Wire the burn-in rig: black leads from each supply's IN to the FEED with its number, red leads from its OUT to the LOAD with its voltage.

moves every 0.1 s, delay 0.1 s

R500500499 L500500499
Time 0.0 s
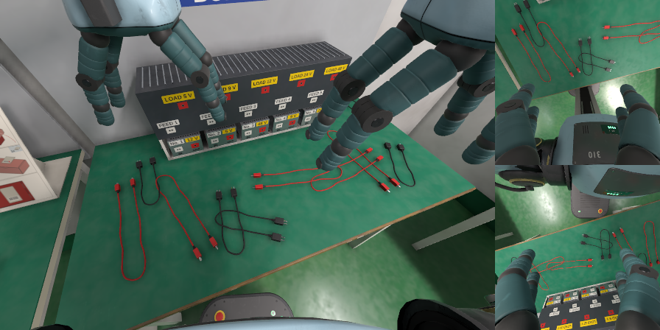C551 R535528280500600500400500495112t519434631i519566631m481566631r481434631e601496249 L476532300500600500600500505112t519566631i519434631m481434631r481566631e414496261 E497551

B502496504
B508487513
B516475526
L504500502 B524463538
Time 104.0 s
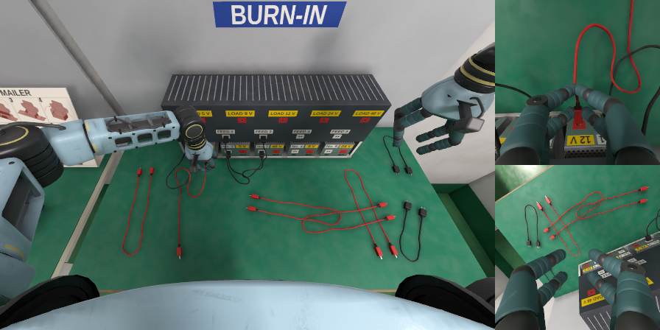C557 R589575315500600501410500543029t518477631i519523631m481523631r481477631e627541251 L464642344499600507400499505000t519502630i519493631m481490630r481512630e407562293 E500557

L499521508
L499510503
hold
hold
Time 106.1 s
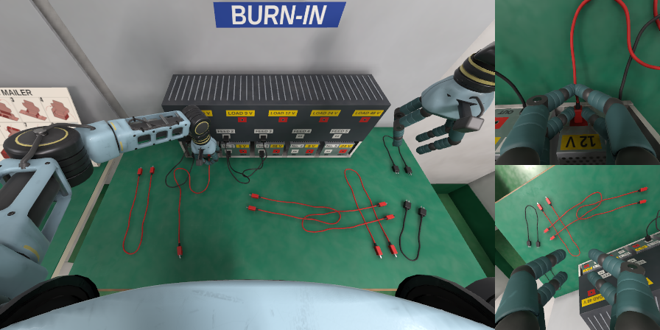C557 R589575316500600501410499543029t518477631i519523631m481523631r481477631e627541253 L464649356499599511400498505000t519502630i519493631m481491630r481512630e417566298 E500557

L499500507
L499500505
L499499504
hold
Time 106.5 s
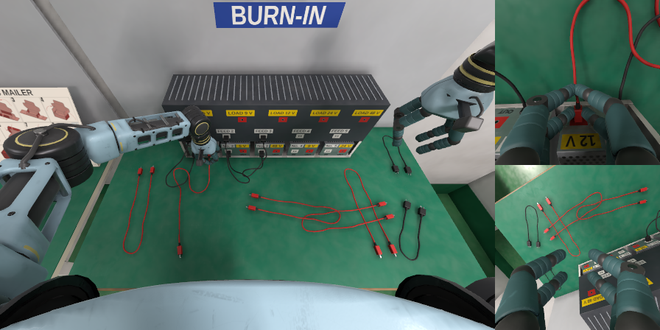C557 R589575316500600501410499543029t518477631i519523631m481523631r481477631e627541253 L464649357499599512400498504000t519502630i519493631m481491630r481512630e416566298 E500557

hold
hold
hold
L499499502
L499500499t499462464i500549437m500548445r500451446
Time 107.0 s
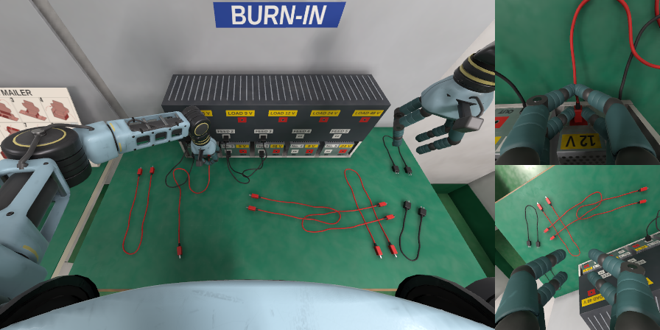C557 R589575316500600501410499543029t518477631i519523631m481523631r481477631e627541253 L464649356499599512400498504000t519502630i519493631m481491630r481512630e416566298 E500557

Lt499471476i500543457m500542462r500457463
L499499499t500495494i500517488m500517490r500481490
L499499499t500515501i500491499m500493501r500504501
Lt500518501i500486500m500490501r500508501
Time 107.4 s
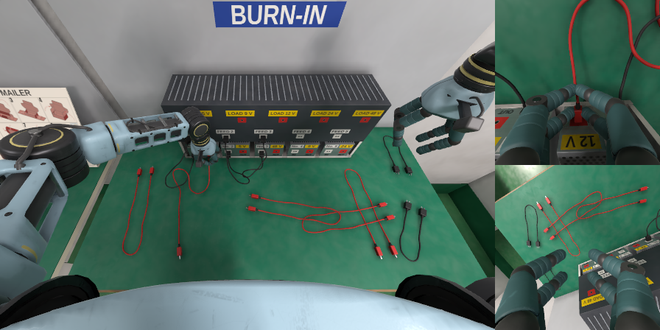C557 R589575315500600501410500543029t518477631i519523631m481523631r481477631e627541252 L464649355499599513400498504000t519504629i519493630m481489630r481513630e415566296 E500557

Lt500517502i500484501m500489501r500508501
Lt500507501i500485502m500493501
Li500488501m500498500r500502500
L500498497i500490501
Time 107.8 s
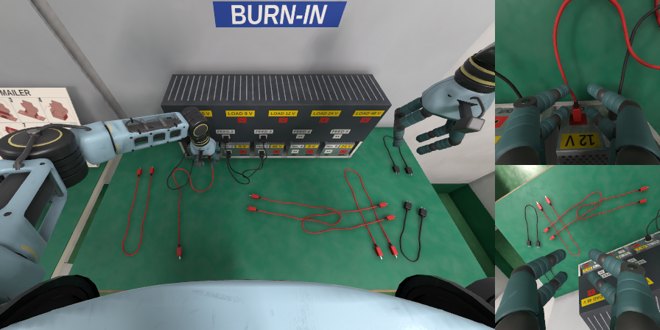C557 R589575315500600501410500543029t518477631i519523631m481523631r481477631e627541251 L464649355499599513400498505022t519521631i519482630m481480631r481520631e415566296 E500557

L500489492i500491502m500501500r500499500
L501479484
L501469468e478482493
L499462456499499500500i500502500
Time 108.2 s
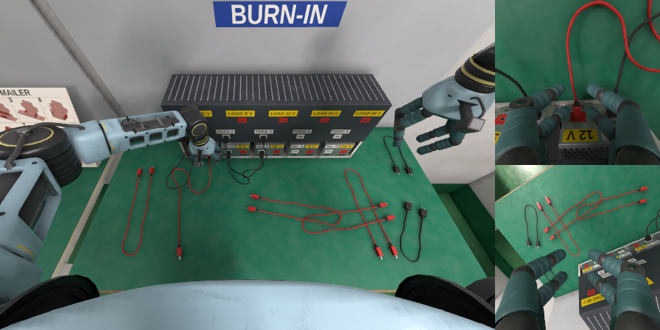C557 R589575315500600501410500543029t518477631i519523631m481523631r481477631e627541251 L464645352499599514400498504029t519520631i519475631m481480631r481520631e413565295 E500557

L498456451i500506500
L497453454497498500500
L494456463497498500500i500504500
L487464472497497500500
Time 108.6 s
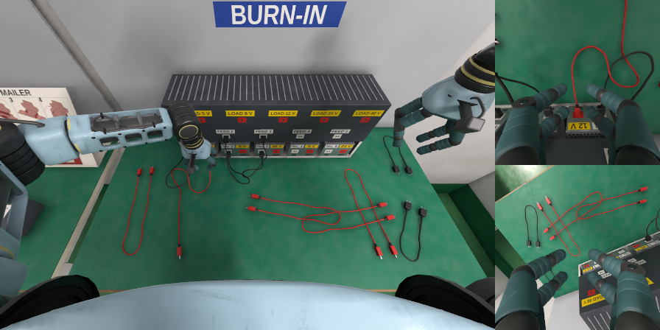C557 R589575315500600501410499543029t518477631i519523631m481523631r481477631e627541252 L464631338499599513400499503025t519520631i519479632m481480631r481520631e403558291 E500557

L476477482497497500500
L464489491497497500500
L450505500496497500500
L439516507496496499500e477500475
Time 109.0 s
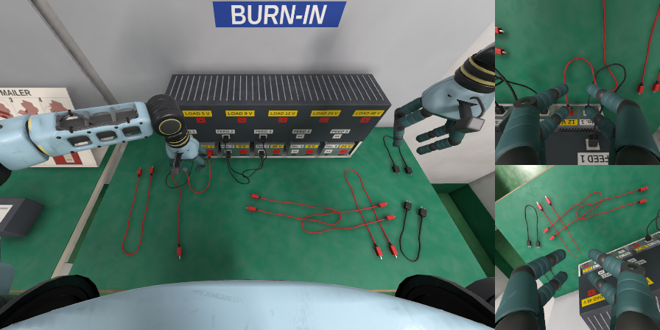C557 R589575315500600501410499543029t518477631i519523631m481523631r481477631e627541252 L456624333499599510400499500024t519520631i519480631m481480631r481519631e395554286 E500557

L430525512496495499500e479502475
L425529514496494499500e483504478
L423531515496494500500e488506483
L424532515496495500500
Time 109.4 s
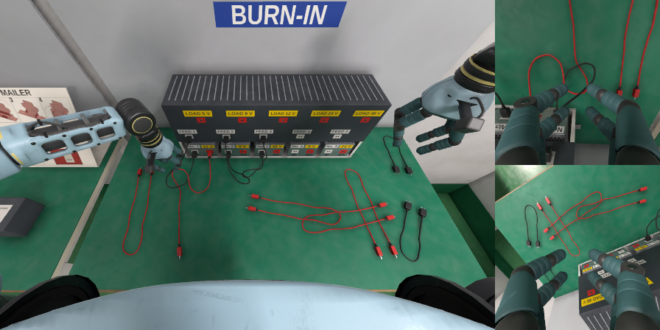C557 R589575315500600501410499543029t518477631i519523631m481523631r481477631e627541252 L434632337500600505400500494024t519520631i519480631m481480631r481519631e388554277 E500557

L431533514497496500500
L440533512498496500500
L457532508
L473529505499498500500
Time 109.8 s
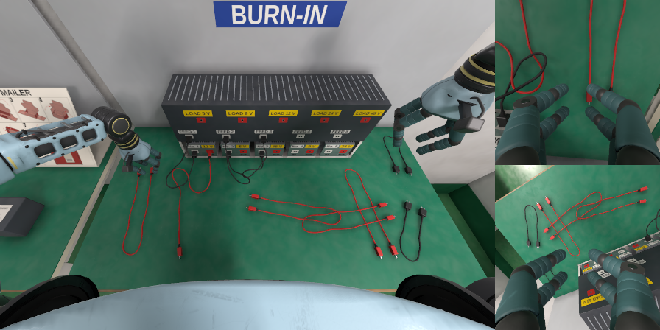C557 R589575315500600501410500543029t518477631i519523631m481523631r481477631e627541251 L412643341501600501401501489024t519520631i519480631m481480631r481519631e387558274 E500557

L487520502
hold
L499503499501500501500
L500500499
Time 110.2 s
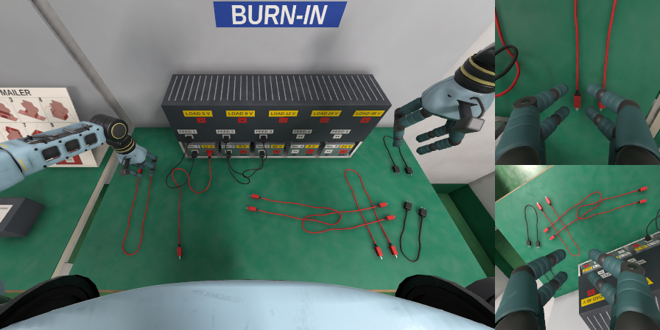C557 R589575315500600501410500543029t518477631i519523631m481523631r481477631e627541251 L407649342501600500401501488024t519520631i519480631m481480631r481519631e388561275 E500557

hold
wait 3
L501499499
hold
hold
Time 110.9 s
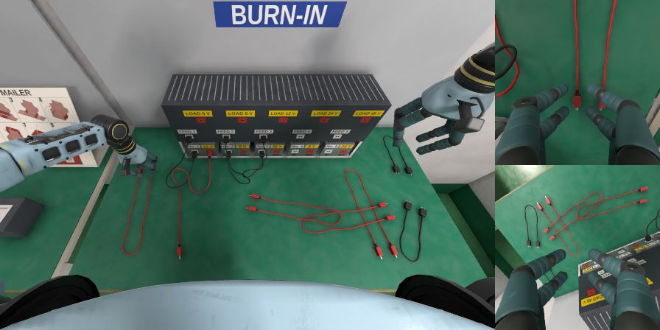C557 R589575315500600501410500543029t518477631i519523631m481523631r481477631e627541251 L407649342500600500401500488024t519520631i519480631m481480631r481519631e388561275 E500557

hold
L500505499
L500511498
L500517498
L499519498
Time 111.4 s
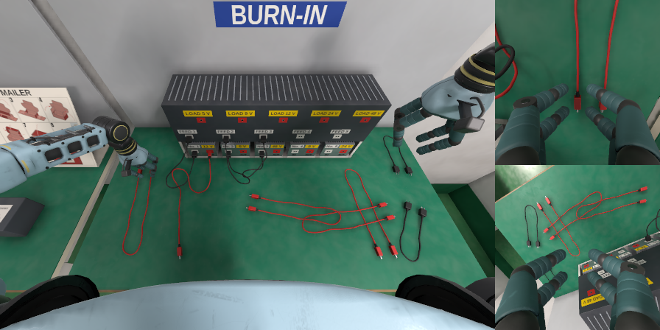C557 R589575315500600501410500543029t518477631i519523631m481523631r481477631e627541252 L407651342500600500401500488024t519520631i519480631m481480631r481519631e388561276 E500557

L500518499
L500515499
L500509499
L500505499
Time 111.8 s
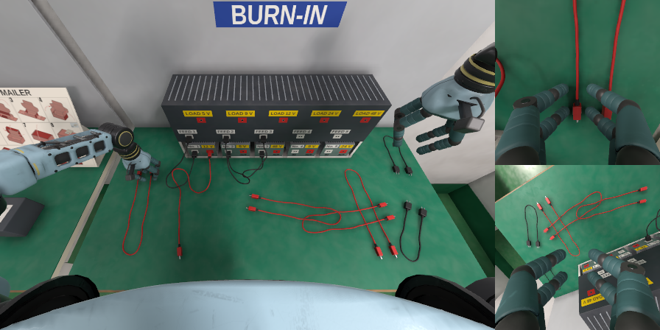C557 R589575315500600501410500543029t518477631i519523631m481523631r481477631e627541251 L407657342500600500401500488024t519520631i519480631m481480631r481519631e390564277 E500557

hold
hold
Lt500495500i500506500m500505500r500496500
hold
Lt500495500m500505500r500495500
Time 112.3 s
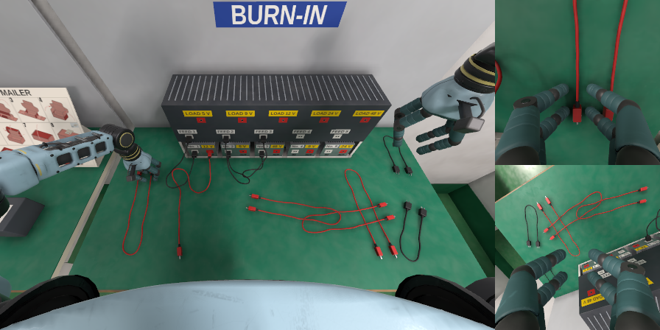C557 R589575315500600501410500543029t518477631i519523631m481523631r481477631e627541252 L407658342500600500401500488022t519519631i519481631m481481631r481519631e390565277 E500557

Lt500495500i500507499m500505500r500496500
Lt500495500i500507499m500505500r500496500
Lt500495500m500505500r500495500
Lt500495500i500506500m500499500r500501500
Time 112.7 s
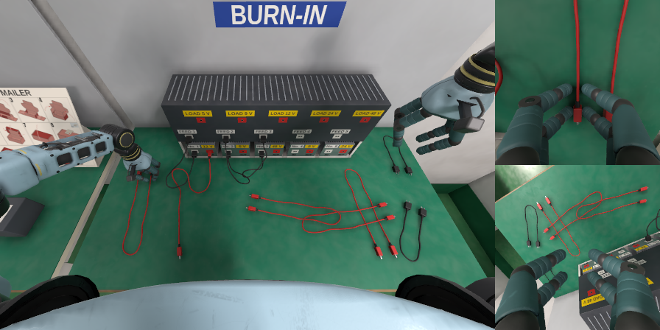C557 R589575315500600501410500543029t518477631i519523631m481523631r481477631e627541252 L407658342500600500401500488010t519512631i519486631m481487631r481514631e390565277 E500557

Lt500495500i500505500r500501500
Lt500495500i500505500m500500499
Lt500495500i500505500
Lt500494500i500506500
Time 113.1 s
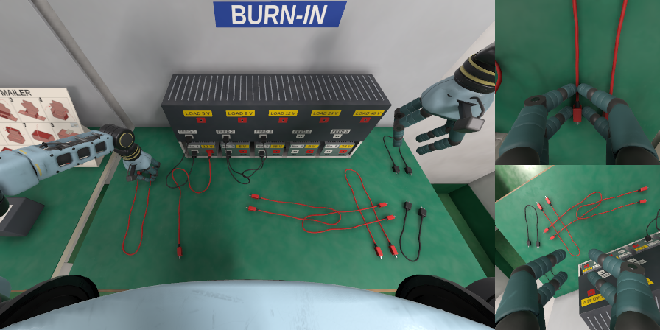C557 R589575315500600501410500543029t518477631i519523631m481523631r481477631e627541252 L407658342500600500401500488000t519508632i519491632m481486631r481514631e390565277 E500557

Lt500493499i500507499
Li500508499
Lt500479488i500529482m500525487r500473487
Lt500465473i500547456m500545465r500454464
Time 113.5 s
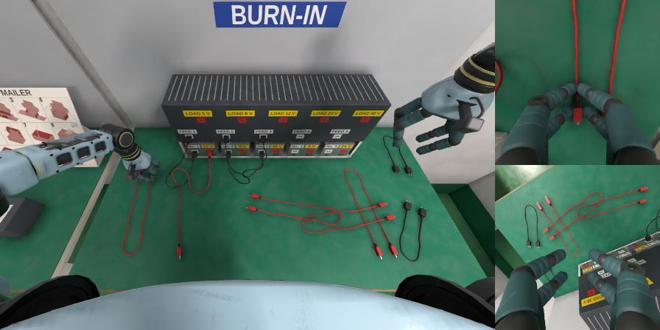C557 R589575315500600501410499543029t518477631i519523631m481523631r481477631e627541252 L407657342500600500401500488000t519506633i519492633m481486631r481515631e390565278 E500557

Lt500457457i500552430m500550442r500449440
L499501499t500458458i500551431r500450441
L499498499t500460460i500551432m500549443
L499494499t500462463
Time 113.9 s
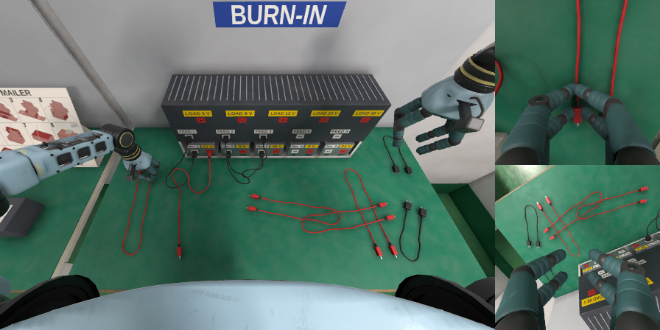C557 R589575315500600501410500543029t518477631i519523631m481523631r481477631e627541252 L407657342500600500401500488000t519501629i519493632m481490630r481511630e390565277 E500557

L500488499t500463465i500551432
L500481499e496489499
L500476499
L500474499
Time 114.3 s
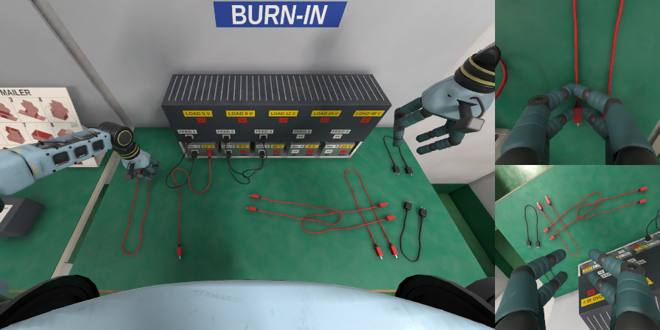C557 R589575315500600501410500543029t518477631i519523631m481523631r481477631e627541251 L407655342500600500401500488000t519500629i519493632m481490630r481511630e389563276 E500557

L500481499
hold
L500496499
hold
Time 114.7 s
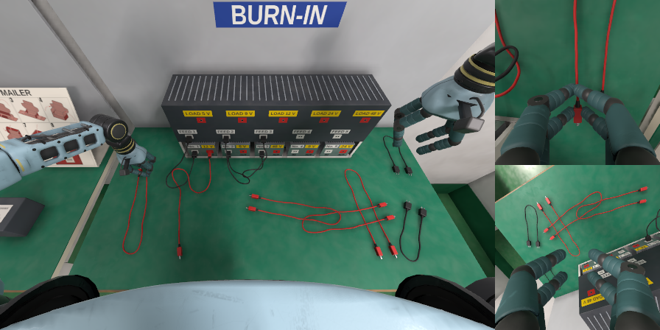C557 R589575315500600501410500543029t518477631i519523631m481523631r481477631e627541252 L407648342500600500401500488000t519500629i519493632m481490630r481511630e388560275 E500557

hold
L503487494
L507473488
L511456482500501500500
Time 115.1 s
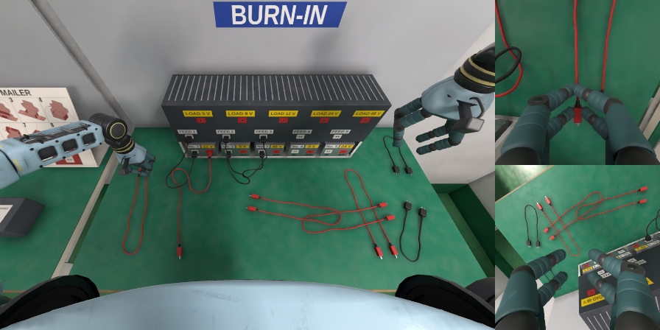C557 R589575315500600501410500543029t518477631i519523631m481523631r481477631e627541251 L407646341500600500401500488000t519500629i519493632m481490630r481511630e387559275 E500557

L515446478
L521444477499502500500
L528448478
L537458481499502500500
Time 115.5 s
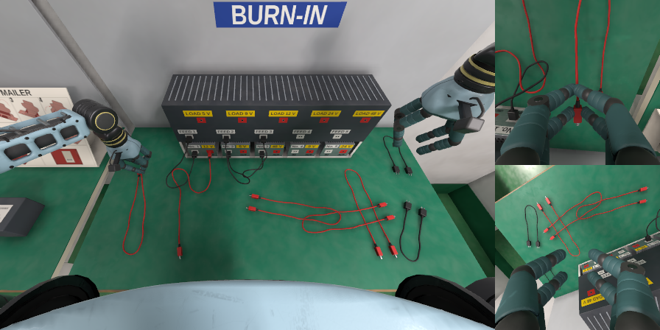C557 R589575315500600501410500543029t518477631i519523631m481523631r481477631e627541252 L413630335500600501401500490000t519500629i519493632m481490630r481511630e382554268 E500557

L546467485499502500500
L556478490499502500500e511494521
L565487494499502500500e518496531
L572494497499503500500e525498539
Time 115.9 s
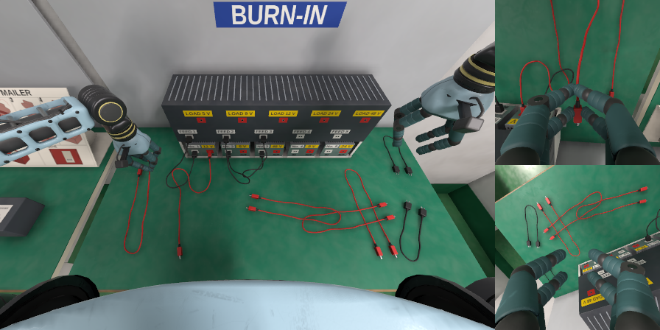C557 R589575315500600501410500543029t518477631i519523631m481523631r481477631e627541252 L428619331499600500400499492000t519500629i519493632m481490630r481511630e382552269 E500557

L576498498e532502543
L578499498500503500500e538502545
L578499498e543503544
L578499498500503499500e549503543
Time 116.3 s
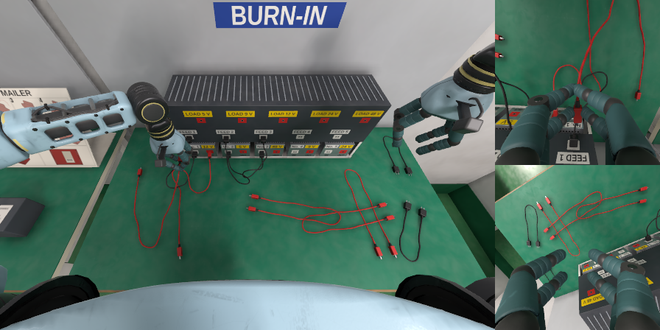C557 R589575315500600501410500543029t518477631i519523631m481523631r481477631e627541251 L452619330499600500400499495000t519500629i519493632m481490630r481511630e392551282 E500557

L577499499500503499500e552503539
L577503500500503499500
L574507501
L565516505501502499500
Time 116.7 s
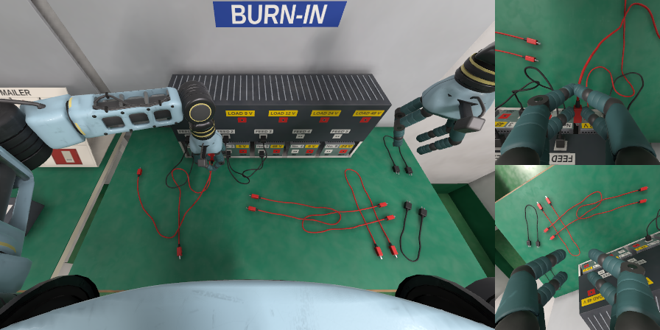C557 R589575315500600501410500543029t518477631i519523631m481523631r481477631e627541251 L478619330498600499400498498000t519500629i519493632m481490630r481511630e408552295 E500557

L554526510501502499500
L539538521
L527549530
L514553536501501499500e542525503
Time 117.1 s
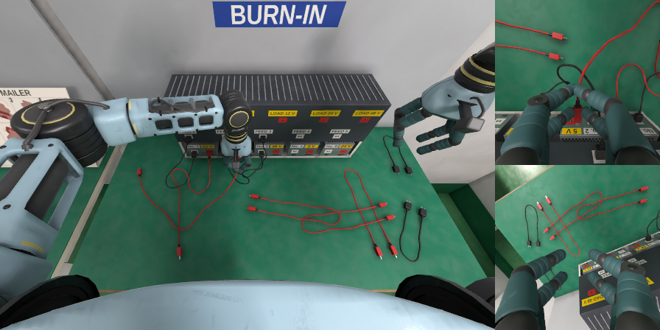C557 R589575315500600501410500543029t518477631i519523631m481523631r481477631e627541251 L495628335498600499400498500000t519500629i519493632m481490630r481511630e426557302 E500557

L506551536
L500544529
L498535519
L497523510
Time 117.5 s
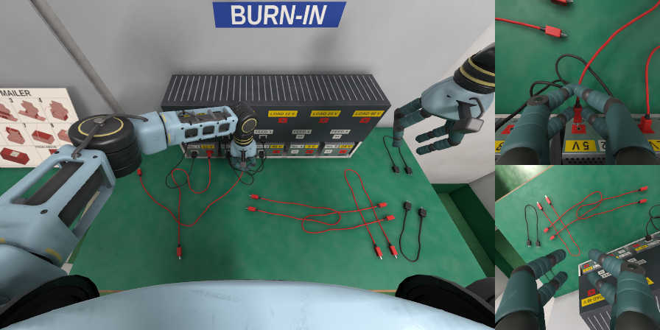C557 R589575315500600501410500543029t518477631i519523631m481523631r481477631e627541251 L498644345499600498400499501000t519500629i519493632m481490630r481511630e439565302 E500557

hold
L497504501501500500500
hold
hold
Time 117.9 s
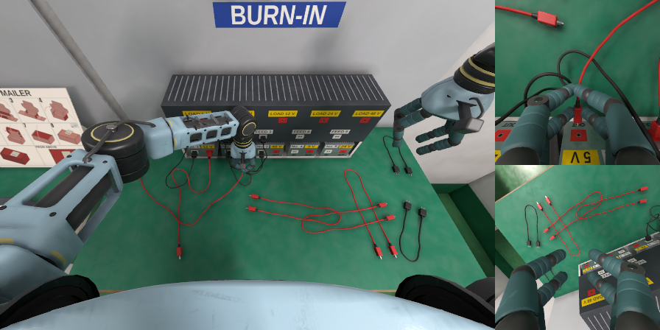C557 R589575315500600501410499543029t518477631i519523631m481523631r481477631e627541251 L498648347499600499400499501000t519500629i519493632m481490630r481511630e442568302 E500557

hold
hold
hold
L498499499
L497499499
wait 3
